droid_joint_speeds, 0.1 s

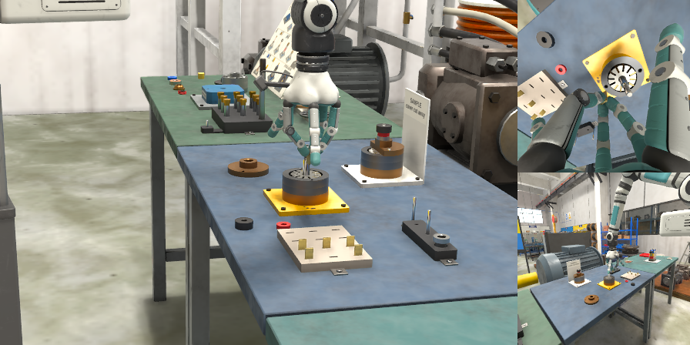R joints 9 52 111 -1 17 -3, 515 -68 121, 0 -1 -100, 100 -8 0, 3, tips 0 -9 146, 106 -35 135, 7 7 147, -7 7 147, -107 -35 134. Torso joints 913. Base. Camera -222 -1446 542, 40 87 -29, 91 -41 2

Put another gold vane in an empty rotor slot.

[-0.08, 0.22, -0.20, 0.11, 0.03, 0.39, 1.00, 0.000, 0.000, 0.000, 0.000, 0.000, 0.000, 0.000, 0.000, 0.000, 0.000, 0.000, 0.000, 0.000, 0.000, 0.000, 0.001, 0.000, 0.000, 0.00]
